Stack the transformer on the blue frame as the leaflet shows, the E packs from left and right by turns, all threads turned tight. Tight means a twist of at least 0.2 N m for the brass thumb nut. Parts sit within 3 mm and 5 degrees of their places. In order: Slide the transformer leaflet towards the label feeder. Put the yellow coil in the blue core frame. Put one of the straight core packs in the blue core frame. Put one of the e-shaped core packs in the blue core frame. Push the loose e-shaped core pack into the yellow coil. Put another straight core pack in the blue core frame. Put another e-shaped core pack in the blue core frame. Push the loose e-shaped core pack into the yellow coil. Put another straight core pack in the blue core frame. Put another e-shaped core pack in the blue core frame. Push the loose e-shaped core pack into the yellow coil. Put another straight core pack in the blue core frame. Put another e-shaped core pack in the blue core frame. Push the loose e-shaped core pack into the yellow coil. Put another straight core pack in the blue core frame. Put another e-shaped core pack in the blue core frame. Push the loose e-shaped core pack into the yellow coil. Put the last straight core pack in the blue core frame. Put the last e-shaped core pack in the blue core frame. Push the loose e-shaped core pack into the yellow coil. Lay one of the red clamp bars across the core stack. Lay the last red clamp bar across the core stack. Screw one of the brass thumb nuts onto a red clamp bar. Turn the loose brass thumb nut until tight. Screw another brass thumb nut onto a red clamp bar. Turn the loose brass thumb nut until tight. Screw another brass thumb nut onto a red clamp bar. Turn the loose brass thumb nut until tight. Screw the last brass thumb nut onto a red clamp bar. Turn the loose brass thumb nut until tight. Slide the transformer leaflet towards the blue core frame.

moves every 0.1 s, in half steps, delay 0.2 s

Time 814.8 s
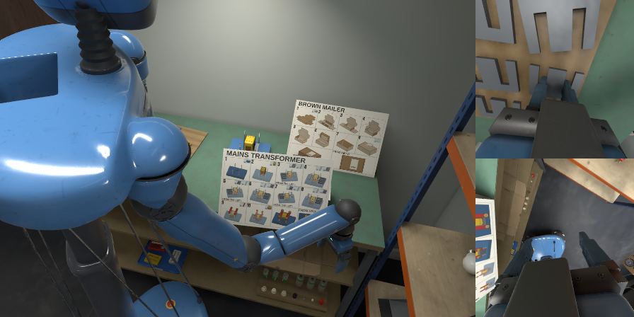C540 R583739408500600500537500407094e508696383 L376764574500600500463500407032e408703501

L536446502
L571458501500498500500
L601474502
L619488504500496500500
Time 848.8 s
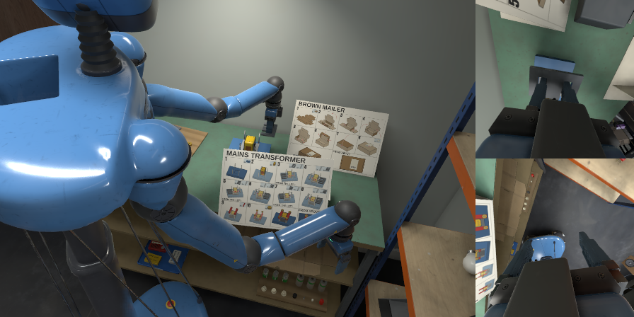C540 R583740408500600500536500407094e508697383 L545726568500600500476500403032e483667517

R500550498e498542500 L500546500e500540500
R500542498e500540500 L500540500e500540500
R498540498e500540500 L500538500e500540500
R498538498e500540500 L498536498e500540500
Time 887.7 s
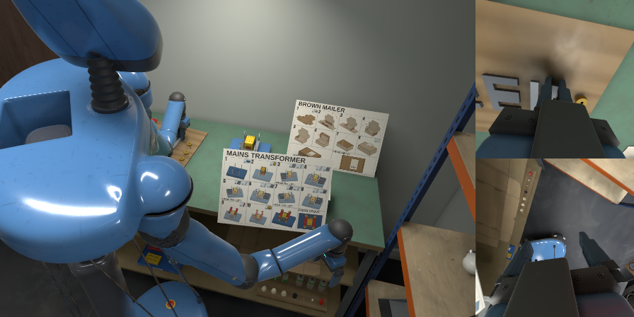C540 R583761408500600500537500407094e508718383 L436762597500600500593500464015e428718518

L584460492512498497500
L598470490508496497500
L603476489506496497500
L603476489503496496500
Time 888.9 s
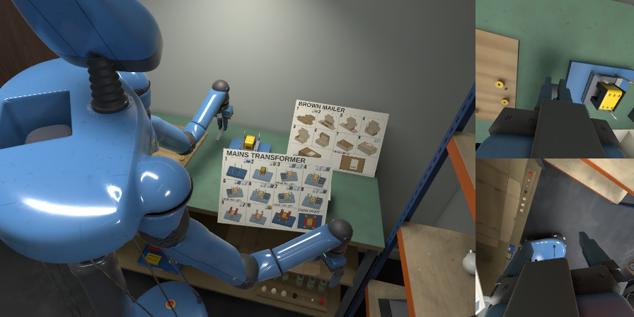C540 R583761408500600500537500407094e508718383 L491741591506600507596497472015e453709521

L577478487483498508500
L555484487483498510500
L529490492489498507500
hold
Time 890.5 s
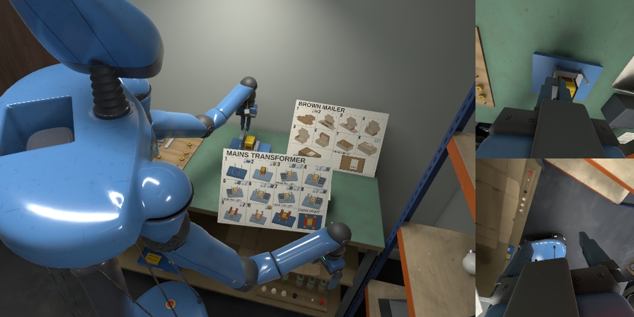C540 R583765408500600500537500407094e508722383 L518738587498600493597500476015e470694528

hold
L500500500
hold
hold
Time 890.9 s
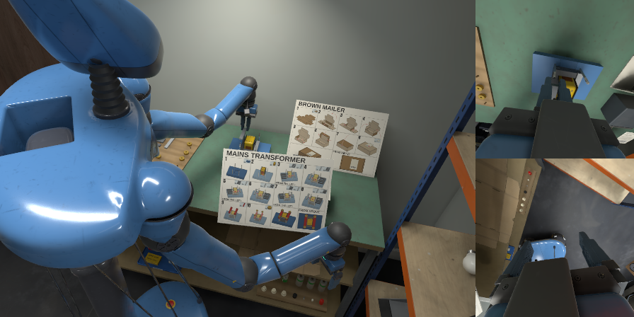C540 R583765408500600500537500407094e508722383 L518738586498600493597500476015e470694528

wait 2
L500504500
L500512500
L500514500
L498512500
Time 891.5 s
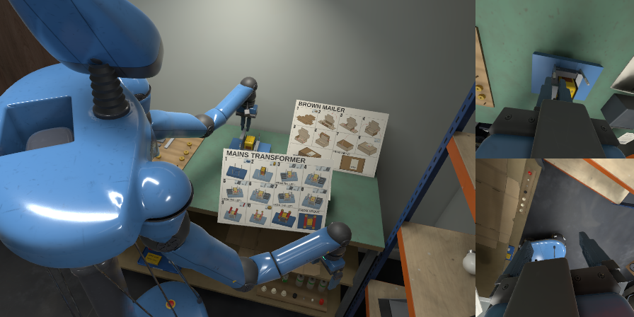C540 R583765408500600500537500407094e508722383 L518739586498600493597500476015e470694528

L498508502
L501506506
L503512506
L500522502
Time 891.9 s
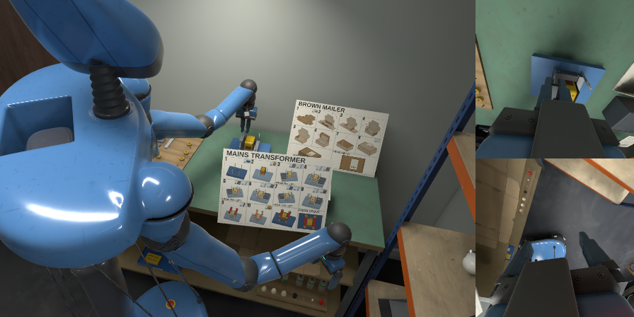C540 R583765408500600500537500407094e508722383 L518742587498600493597500476015e470694528

L500528502504500498500
L500528502
L500522500506500499500
L500516500510500499500
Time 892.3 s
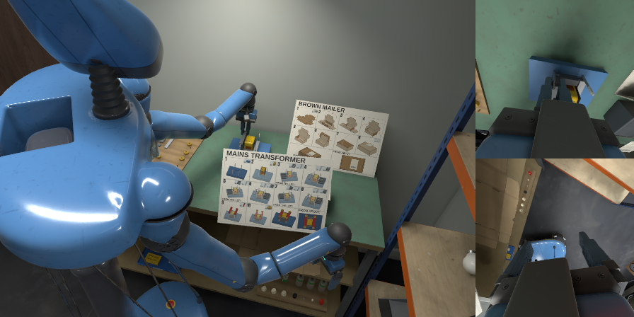C540 R583765408500600500537500407094e508722383 L518747587499600495597500476015e470695528

L498516500510500497500
L500514498
L500512498
L502508498
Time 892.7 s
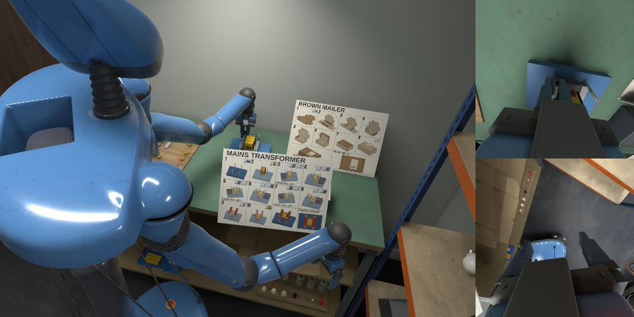C540 R583765408500600500537500407094e508722383 L518751587501600500597499476015e468700525

hold
hold
hold
L500500500500500500510
L500500500500500500508
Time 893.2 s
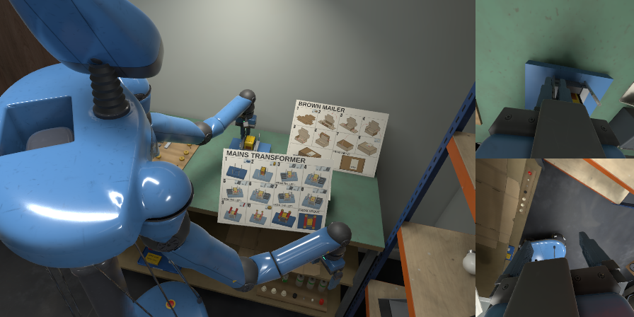C540 R583765408500600500537500407094e508722383 L518752587501600500597499476015e468700525

hold
hold
L498496500
L498474500
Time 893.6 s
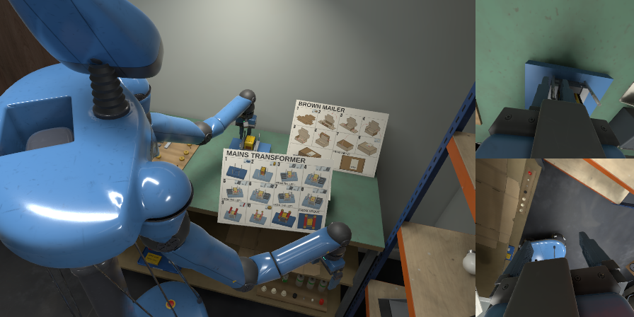C540 R583765408500600500537500407094e508722383 L518753587501600500597499476025e468700525

L500448500
L500432500
L492430501502498500500
L467448508509492493500
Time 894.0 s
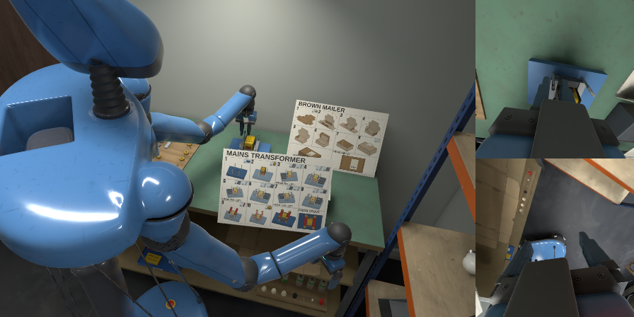C540 R583765408500600500537500407094e508722383 L518745587501600500597499476023e468699525

L435470514517482488515
L403492518516474486500
L384508520515470488500
L376516521511468493500
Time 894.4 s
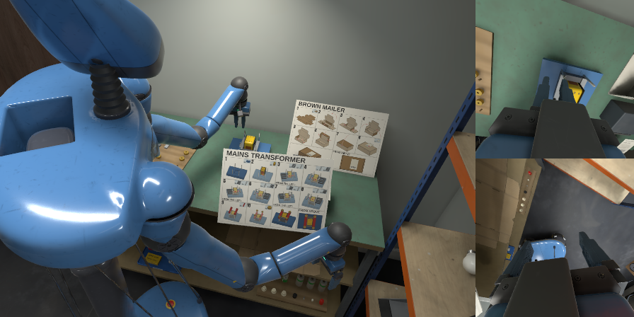C540 R583765408500600500537500407094e508722383 L509735589507599510599495485023e463704524

L376518521507468495500
L378516521507468495500
L378516521507468495500
L377516519504468498500
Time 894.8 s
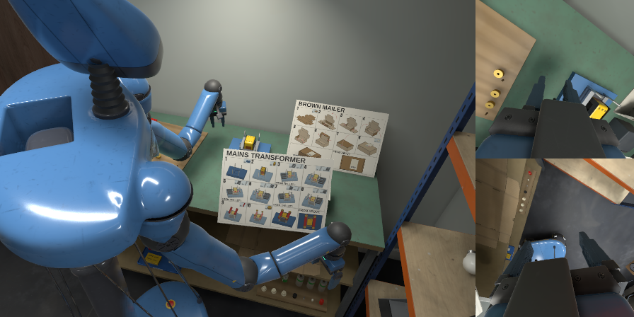C540 R583765408500600500537500407094e508722383 L481738594510598519599489508038e448717519

L377516517500466498500
L375516517496466500500
L375516517492468501500
L377516515490468501500
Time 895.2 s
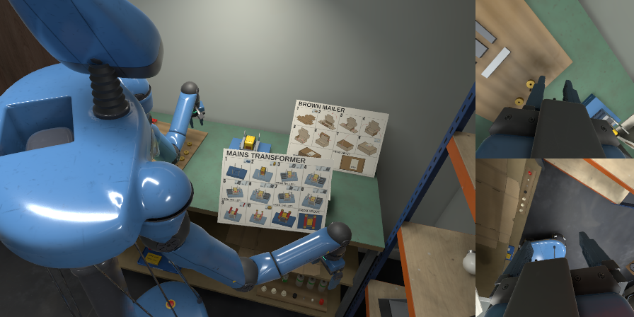C540 R583765408500600500537500407094e508722383 L458741598507597524594486529038e435722516

L377516515490468501500
L377514515490468501500
L377514515490468501500
L377514515490468499500
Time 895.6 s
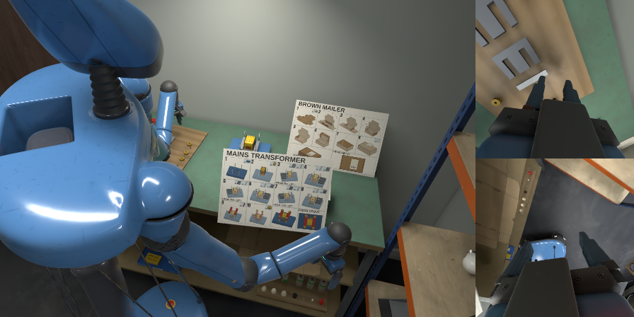C540 R583765408500600500537500407094e508722383 L430745601502598518584489553038e425721518

L377514515488468499500
L377516515488468497500
L379516515490468497500
L381514515490468499500
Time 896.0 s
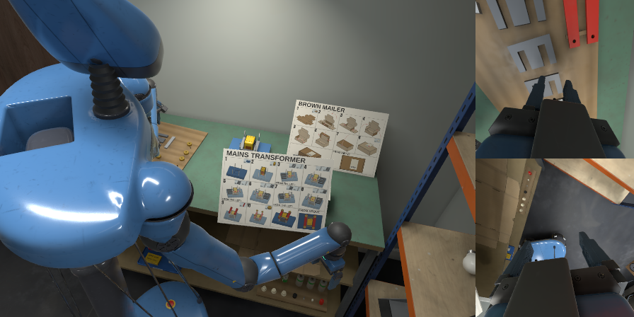C540 R583765408500600500537500407094e508722383 L399749605499600508566495575038e414716525

L389512514492470499500
L411508511496476498500
L434506508498482500500
L461504507500488502500
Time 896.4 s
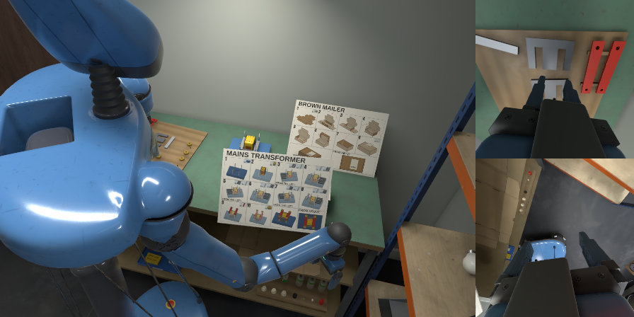C540 R583765408500600500537500407094e508722383 L374753608501600500547499588038e401706532

L476502505500494502500
L486500502
L492500501500498500500
hold
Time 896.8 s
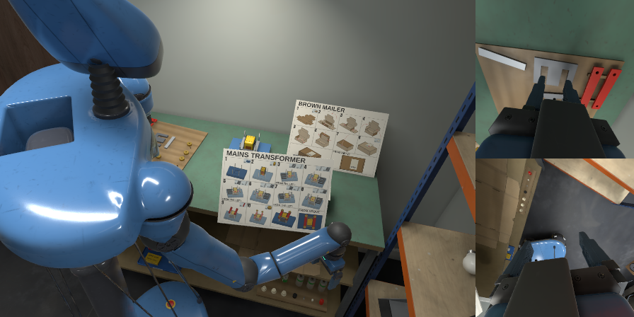C540 R583765408500600500537500407094e508722383 L366753610500600500540500592038e395700536

hold
hold
hold
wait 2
L500516500
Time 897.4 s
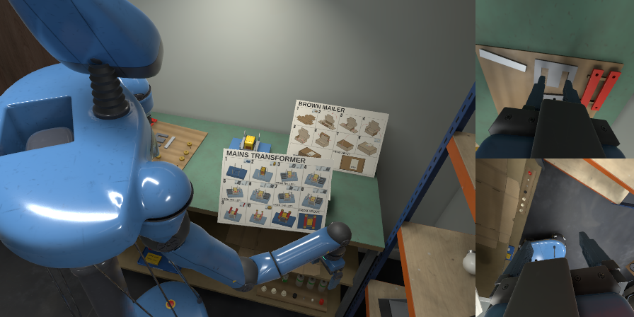C540 R583765408500600500537500407094e508722383 L365753610500600500539500592038e395700536

L502534498
L504536498
L502532498
L500528500
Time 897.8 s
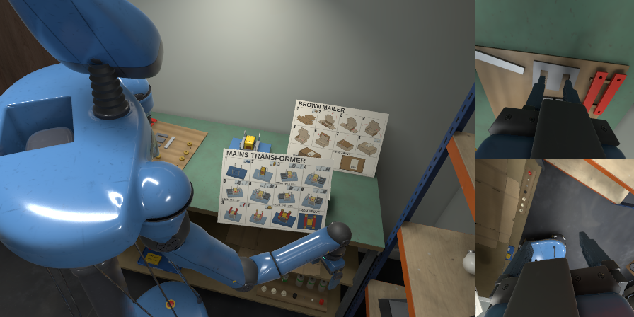C540 R583765408500600500537500407094e508722383 L365758609500600500539500592038e395700536

L500522500
L498510500
L494504501
L492500503
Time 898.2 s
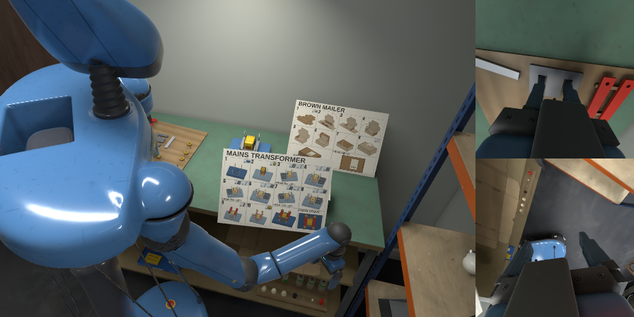C540 R583765408500600500537500407094e508722383 L365764609500600499539500592038e395700536

L494498503
hold
hold
L500500500502498500462
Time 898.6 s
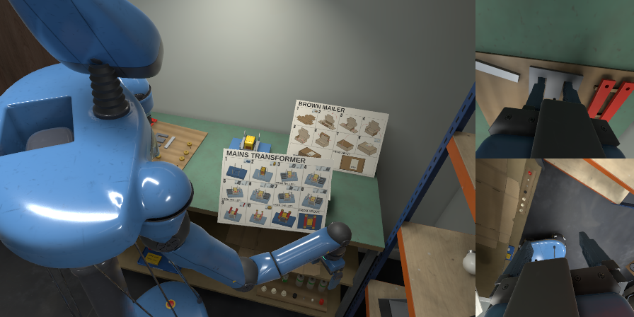C540 R583765408500600500537500407094e508722383 L364764610500600500539500592038e394699536

hold
L500500498500500500500
hold
hold
